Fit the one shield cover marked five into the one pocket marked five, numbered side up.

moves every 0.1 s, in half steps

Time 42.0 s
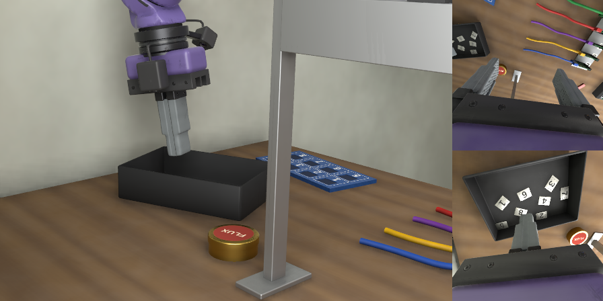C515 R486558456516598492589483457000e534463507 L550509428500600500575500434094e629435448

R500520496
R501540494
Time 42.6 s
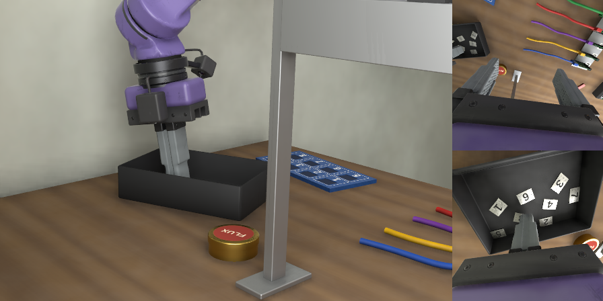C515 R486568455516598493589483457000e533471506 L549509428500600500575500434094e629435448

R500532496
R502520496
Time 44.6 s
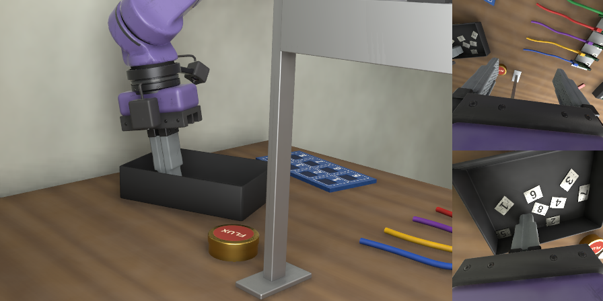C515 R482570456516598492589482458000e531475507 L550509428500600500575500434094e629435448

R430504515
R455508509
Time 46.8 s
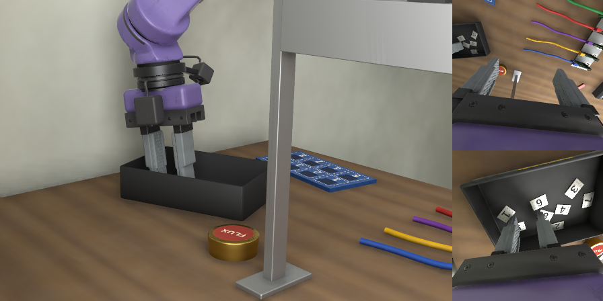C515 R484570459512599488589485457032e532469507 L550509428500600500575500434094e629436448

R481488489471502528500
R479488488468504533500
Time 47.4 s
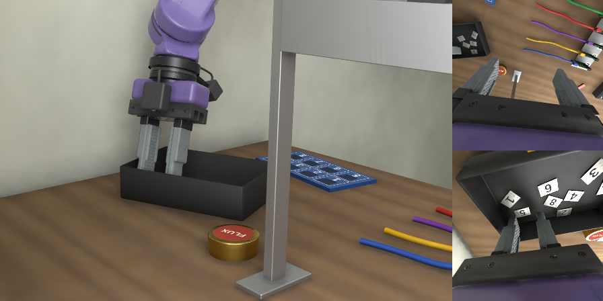C515 R479568456487593465590497457032e532458512 L550509428500600500575500434094e629436448

R487498494482502518500
R493498496489502513500
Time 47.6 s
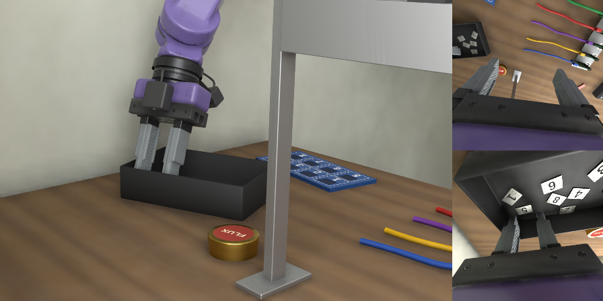C515 R478568456483591461590499457032e530457514 L549509428500600500575500434094e629436448

hold
hold
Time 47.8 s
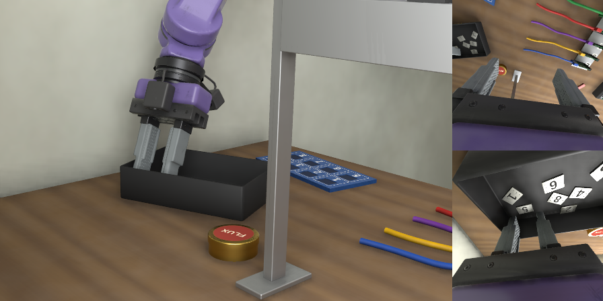C515 R477568456480589460590500456032e530456516 L550509428500600500575500434094e629436448

hold
hold
hold
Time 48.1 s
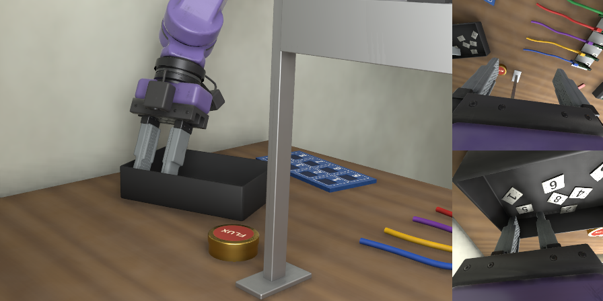C515 R477568456480589460590500456032e529456516 L550509428500600500575500434094e629436448

R500506500504492497500
R499514502506486496500
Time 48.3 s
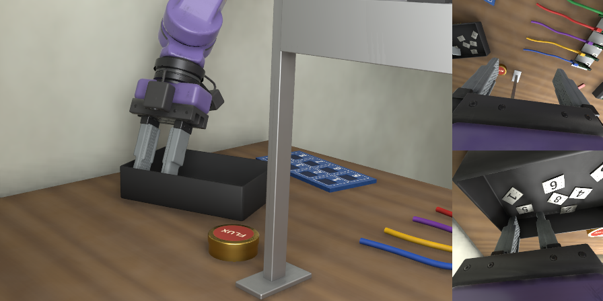C515 R477568456480589460590500457032e529456516 L550509428500600500575500434094e629436448

R499518502506486496500
R499518502
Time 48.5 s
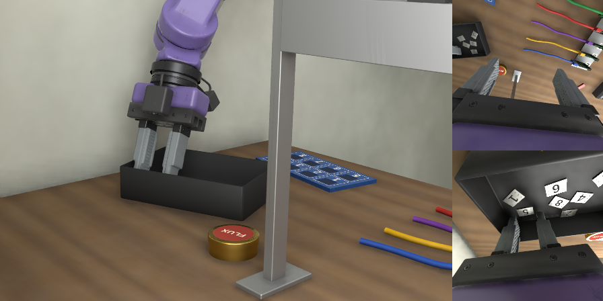C515 R477570456484591461592500461032e529458515 L550509428500600500575500434094e629436448

hold
R500506500500498500500
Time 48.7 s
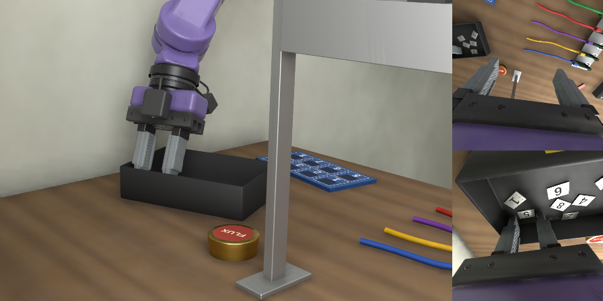C515 R477571456484591461593500462032e528459515 L549509428500600500575500434094e629436448

hold
hold
hold
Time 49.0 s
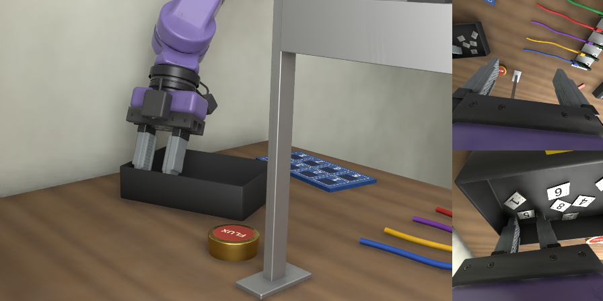C515 R477571456484591461593500463032e528459515 L550509428500600500575500434094e629436448

R502502501500500500468
hold
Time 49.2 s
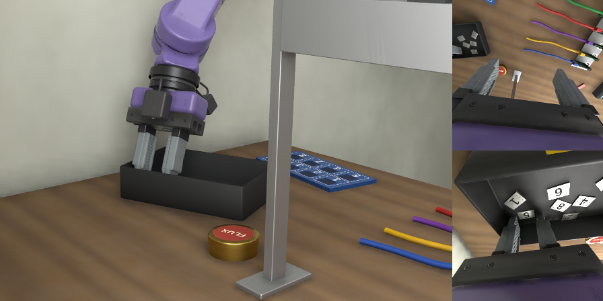C515 R477571456484591461593500463025e528459515 L550509428500600500575500434094e629436448

R502500501
hold
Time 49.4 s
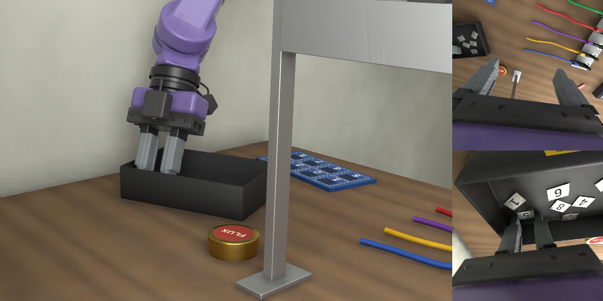C515 R477571456484591461593500463025e528459515 L550509428500600500575500434094e629436448

hold
hold
R503486499
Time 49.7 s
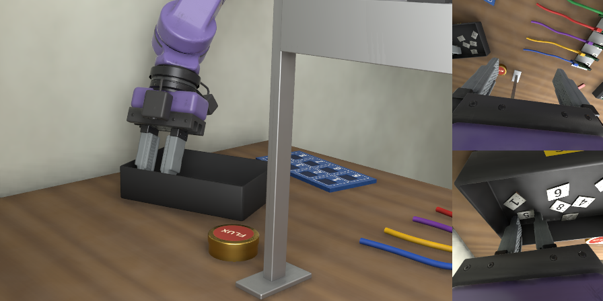C515 R477571456484591461593500463025e528459515 L550509428500600500575500434094e629436448

R508472502
R531450509
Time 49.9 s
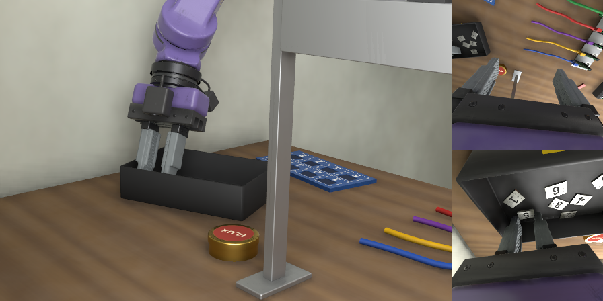C515 R478570456484591461593500463025e529458515 L549509428500600500575500434094e629436448

R558436517
R590430526500502500500e552406521
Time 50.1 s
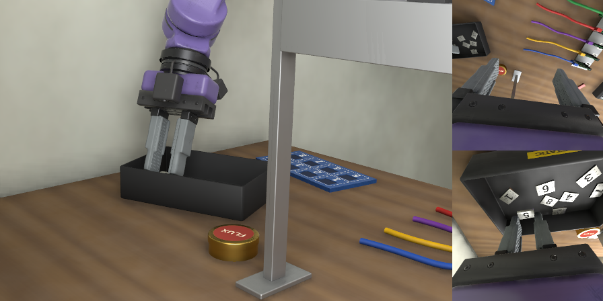C515 R482564457484590461593500462025e531453517 L549509428500600500575500434094e629436448

R610434534500506500500
R626452539500512500500
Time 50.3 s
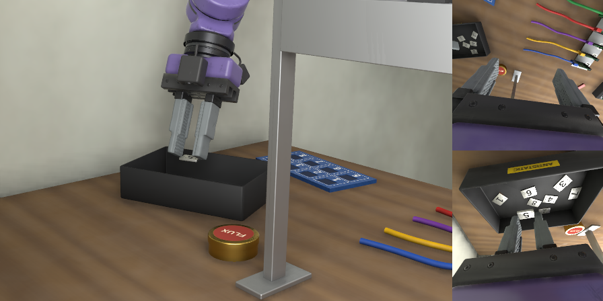C515 R488560459483590460592500462025e535445519 L549509428500600500575500434094e629436448

R634474544501518498500
R640490546501520498500
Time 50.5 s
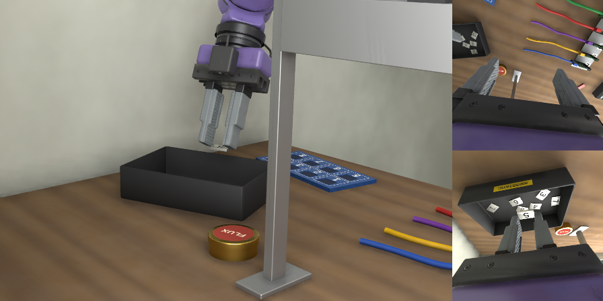C515 R501557463481590461590500456025e539439521 L550509428500600500575500434094e629436448

R642500547503522499500
R642504547502524501500
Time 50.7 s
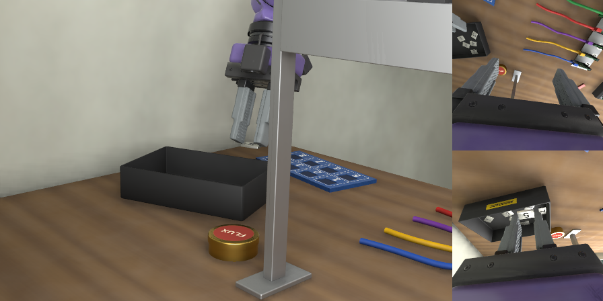C515 R512557466479590463587500451025e542435523 L549509428500600500575500434094e629436448

R640508546502526501500
R628514543500530500500e522486500
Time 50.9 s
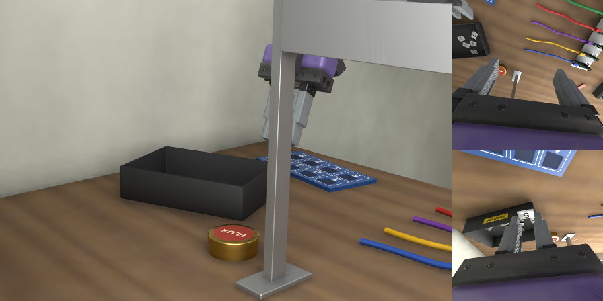C515 R523557470476590464584500445025e546432524 L550509428500600500575500434094e629436448

R612524539500536500500e515500487
R592532534500542500500e511514472
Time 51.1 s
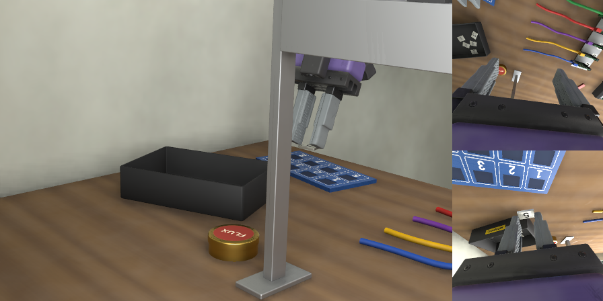C515 R531559472473590467578500437025e547432523 L550509428500600500575500434094e629435448

R579540530500546500500
R569544527500548500500
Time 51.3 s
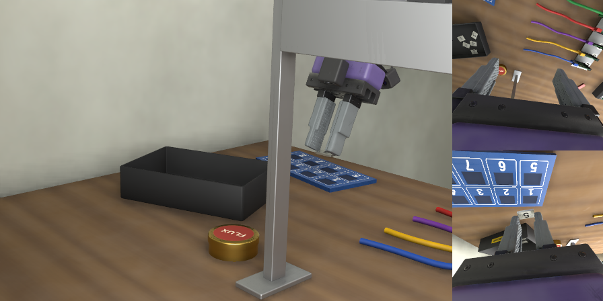C515 R537562475469590470569500428025e548433520 L549509428500600500575500434094e629436448

R560544523500546500500
R545540518500536500500
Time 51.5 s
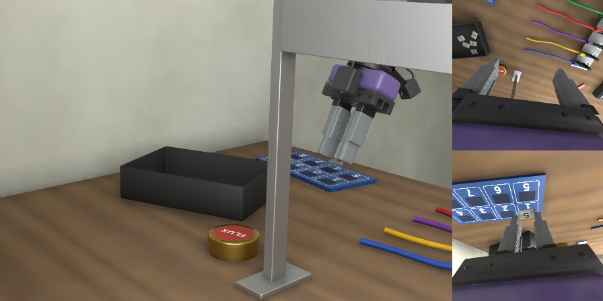C515 R542566476465590475560500420025e549436516 L550509428500600500575500434094e629435448

R530536512
R516524508500512500500
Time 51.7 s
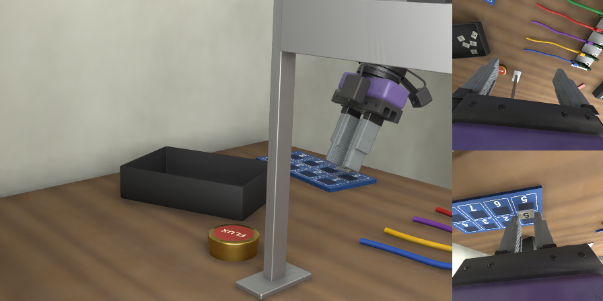C515 R544568477464590477555501417025e550439513 L550509428500600500575500434094e629435448

R507514504
hold
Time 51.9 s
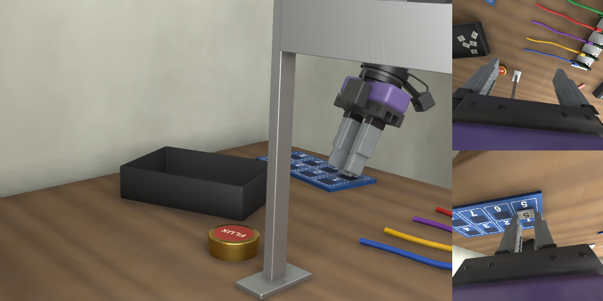C515 R544569478464590477554500416025e550440512 L549509428500600500575500434094e629435448

hold
hold
R498504499500502491500
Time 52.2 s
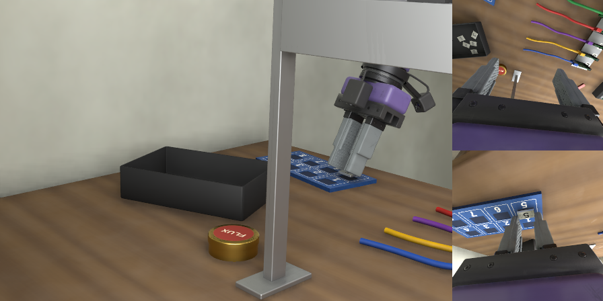C515 R544570478463590477554501416025e550440512 L550509428500600500575500434094e629435448

R499506497502502483500
R499508497
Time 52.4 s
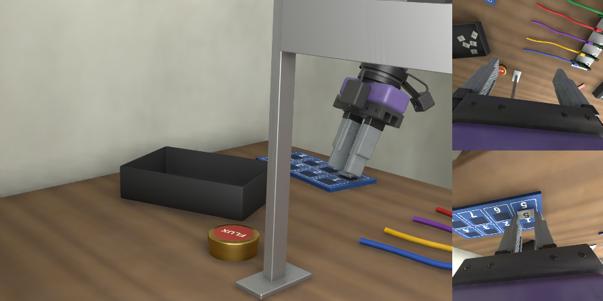C515 R544570478465591477553500415025e548440513 L550509428500600500575500434094e629435448

R499508497501500489500
hold
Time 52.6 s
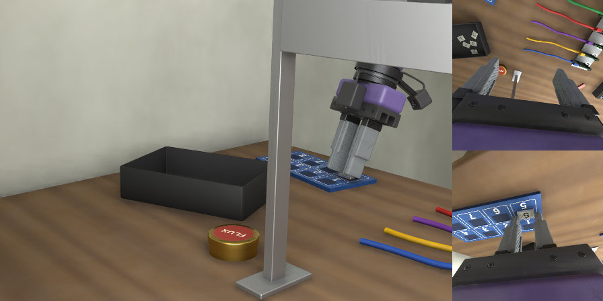C515 R544571477470593478553497415025e546441514 L549509428500600500575500434094e629435448

R500504500499500497500
hold
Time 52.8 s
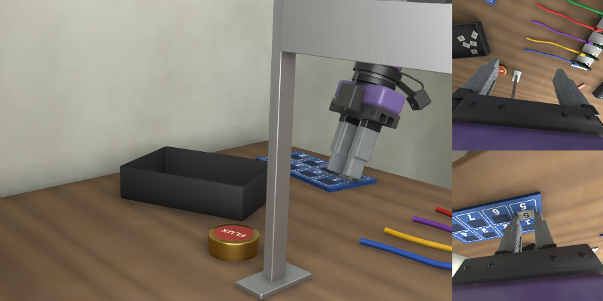C515 R544571477470593478553497415025e546441514 L550509428500600500575500434094e629435448

R497502501
hold
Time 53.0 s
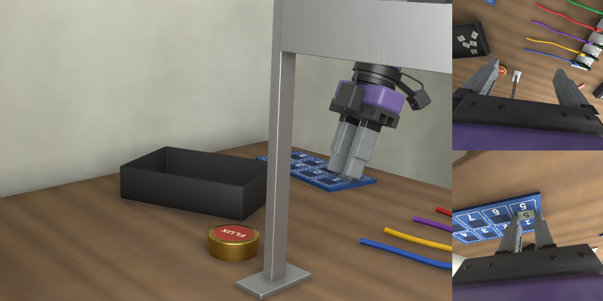C515 R544571477471593478553496415025e545441514 L550509428500600500575500434094e629435448

R496502503501500503500
R497502501503500508500
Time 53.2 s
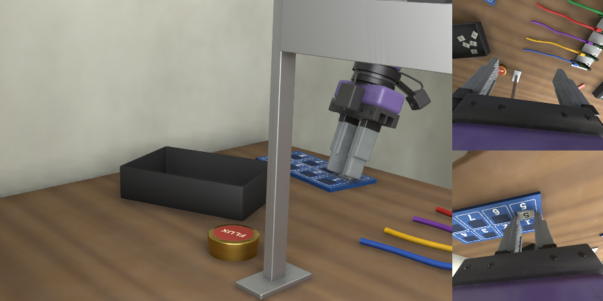C515 R544571477471593478553496415025e545441514 L550509428500600500575500434094e629435448

R497504501503500513500
R500504500501500512500
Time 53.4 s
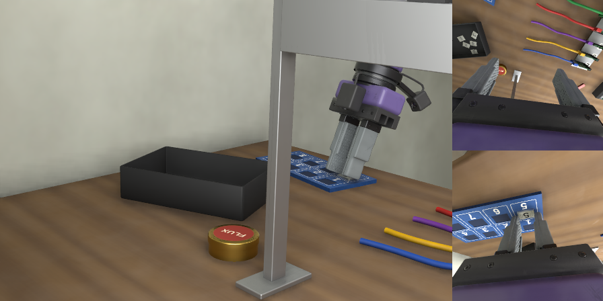C515 R544571477468592478553499415025e547441513 L550509428500600500575500434094e629435448

hold
hold
